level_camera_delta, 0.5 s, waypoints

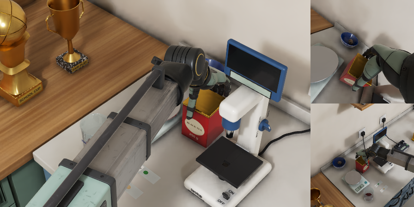R 118 887 945, 0 100 0, 63 0 77, 96, tips 15 -12 123, 21 106 124, 4 106 126, -13 107 121. Camera 996, 0 69 73, 100 0 0

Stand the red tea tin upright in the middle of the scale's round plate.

R500501500500500500495t500504501i500490501m500495500r500493500
